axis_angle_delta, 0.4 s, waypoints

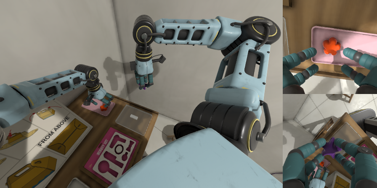R 370 -262 202, 0 0 -100, -94 34 0, 15, tips 19 -15 129, 19 16 130, -19 19 130, -19 -20 131. L 508 -71 48, 0 0 -100, 79 61 0, 44, tips 19 30 114, 19 -30 114, -19 -30 114, -19 30 114. Base. Head -38 50. Camera 114 -50 525, 50 -39 -77, -62 -79 0

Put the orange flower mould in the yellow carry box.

right position: 0.0 0.0 0.0; gripper: 0.0; thumb: -0.1 0.5 -0.2; index: 0.0 -1.1 -0.4; middle: 0.0 -1.4 -0.5; ring: 0.0 1.6 -0.5
left position: 1.5 -0.6 -2.2; rotation: -0.54 -0.49 0.68 4.9; gripper: 4.4; thumb: 0.0 0.0 0.0; index: 0.0 0.0 0.0; middle: 0.0 0.0 0.0; ring: 0.0 0.0 0.0
base: 0.0 0.0 0.0
